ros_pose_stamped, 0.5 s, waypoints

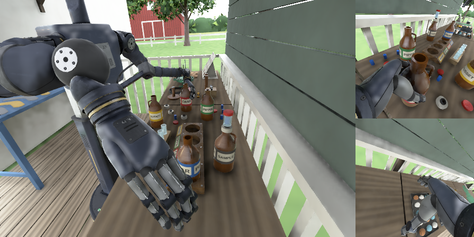R 630 -440 348, 0 0 -100, 95 -30 0, 96, tips 15 -26 115, 21 120 115, 4 120 116, -13 121 113, -28 116 93. L 315 518 122, -21 -65 -73, -95 32 0, 83, tips 15 0 125, 21 -98 125, 4 -98 125, -13 -96 122, -28 -96 107. Base. Camera 752 -598 583, -37 80 -48, 92 39 -6
right_pose: {position: {x: 0.6297, y: -0.4402, z: 0.3478}, orientation: {x: -0.807, y: -0.591, z: -0.002, w: 0.000}}
right_gripper: {position: 0.0960}
right_thumb: {thumb_x: 0.0147, thumb_y: -0.0259, thumb_z: 0.1150}
right_index: {index_x: 0.0212, index_y: 0.1201, index_z: 0.1150}
right_middle: {middle_x: 0.0039, middle_y: 0.1202, middle_z: 0.1165}
right_ring: {ring_x: -0.0126, ring_y: 0.1210, ring_z: 0.1129}
right_little: {little_x: -0.0281, little_y: 0.1160, little_z: 0.0933}
left_pose: {position: {x: 0.3148, y: 0.5179, z: 0.1223}, orientation: {x: 0.542, y: -0.757, z: 0.215, w: 0.296}}
left_gripper: {position: 0.0834}
left_thumb: {thumb_x: 0.0153, thumb_y: 0.0001, thumb_z: 0.1252}
left_index: {index_x: 0.0212, index_y: -0.0982, index_z: 0.1252}
left_middle: {middle_x: 0.0038, middle_y: -0.0984, middle_z: 0.1252}
left_ring: {ring_x: -0.0127, ring_y: -0.0959, ring_z: 0.1217}
left_little: {little_x: -0.0279, little_y: -0.0956, little_z: 0.1068}
base: {forward: 0.0000, left: 0.0000, turn_left: 0.000}

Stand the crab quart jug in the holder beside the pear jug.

right_pose: {position: {x: 0.6306, y: -0.4404, z: 0.3471}, orientation: {x: -0.807, y: -0.591, z: -0.002, w: 0.000}}
right_thumb: {thumb_x: 0.0147, thumb_y: -0.0261, thumb_z: 0.1149}
right_index: {index_x: 0.0211, index_y: 0.1201, index_z: 0.1150}
right_middle: {middle_x: 0.0039, middle_y: 0.1202, middle_z: 0.1164}
right_ring: {ring_x: -0.0126, ring_y: 0.1212, ring_z: 0.1129}
right_little: {little_x: -0.0283, little_y: 0.1174, little_z: 0.0925}
left_pose: {position: {x: 0.3162, y: 0.5169, z: 0.1474}, orientation: {x: 0.543, y: -0.756, z: 0.213, w: 0.298}}
left_gripper: {position: 0.0684}
left_thumb: {thumb_x: 0.0181, thumb_y: -0.0526, thumb_z: 0.1173}
left_index: {index_x: 0.0200, index_y: -0.0706, index_z: 0.1262}
left_middle: {middle_x: 0.0039, middle_y: -0.0809, middle_z: 0.1243}
left_ring: {ring_x: -0.0122, ring_y: -0.0876, ring_z: 0.1224}
left_little: {little_x: -0.0279, little_y: -0.0945, little_z: 0.1073}
base: {forward: 0.0001, left: 0.0000, turn_left: -0.001}
